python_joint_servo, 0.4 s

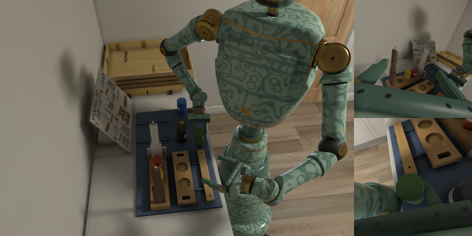R joints -10 56 -77 102 -64 -41 -60, 138 -217 67, 60 40 -69, 55 -83 0, 43. L joints 32 24 -42 76 -78 71 -110, 454 20 330, 0 -99 -11, -100 0 -1, 110. Torso joints 531. Base. Camera 1071 305 1250, -58 -41 -70, -55 84 -3
right.servo_j([-0.181, 0.971, -1.346, 1.773, -1.119, -0.709, -1.044])
right.gripper.move(0.043)
left.servo_j([0.556, 0.422, -0.732, 1.322, -1.358, 1.238, -1.919])
left.gripper.move(0.110)
torso.move(0.531)
base.move(0.000, 0.000, 0.000)

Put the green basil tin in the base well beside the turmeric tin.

right.servo_j([-0.198, 0.964, -1.231, 1.998, -0.690, -0.924, -1.250])
right.gripper.move(0.033)
left.servo_j([0.557, 0.422, -0.732, 1.320, -1.358, 1.239, -1.921])
